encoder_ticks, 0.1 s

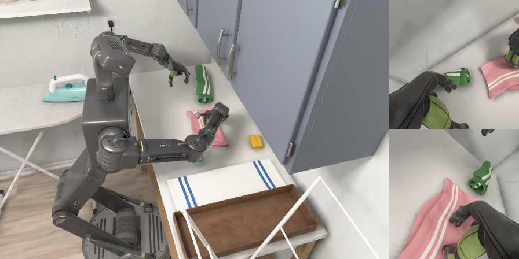R joints 75 -9 -86 53 97 -56 -41, 471 201 20, 0 0 -100, -10 100 0, 45, tips 15 17 124, 24 77 126, 6 77 125, -10 40 66, -21 39 60. L joints 79 103 -68 140 68 -76 61, 334 394 171, -1 0 -100, -94 -35 1, 71, tips 15 -4 124, 23 -89 126, 7 -90 125, -10 -40 66, -21 -39 59. Torso joints 424. Base. Camera 188 -1082 1228, 12 72 -68, 99 -13 4
2897,1950,1074,2654,3156,1406,1576,45,15,17,124,24,77,126,6,77,125,-10,40,66,-21,39,60,2945,3223,1270,3641,2825,1186,2737,71,15,-4,124,23,-89,126,7,-90,125,-10,-40,66,-21,-39,59,424,0,0,2048

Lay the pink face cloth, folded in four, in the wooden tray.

2890,1945,1074,2643,3154,1408,1567,45,15,17,124,24,77,126,6,77,125,-10,41,66,-21,39,60,2944,3222,1269,3640,2825,1187,2736,71,15,-3,124,23,-89,126,7,-90,125,-10,-41,66,-21,-39,59,424,0,0,2048
